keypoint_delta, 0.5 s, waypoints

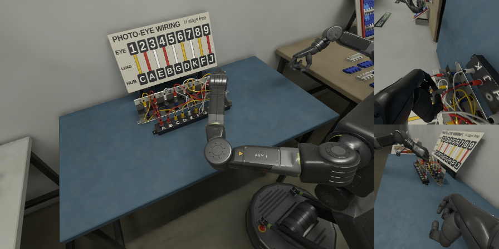R 548 622 907, -15 88 -45, -95 0 32, 9, tips 17 30 106, 18 64 107, 6 44 74, -10 40 66, -21 39 60. L 98 624 844, -44 67 60, -77 7 -64, 2, tips 19 -34 106, 18 -57 107, 7 -45 62, -10 -43 56, -22 -41 51. Base. Camera 785, -4 74 67, 100 6 0

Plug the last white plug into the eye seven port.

R500500500t500500500i500499500m500500500r500500500l500500500 L451545539497440549493440540t502483490i504517489m500500500r500500500l500499499 B500500500
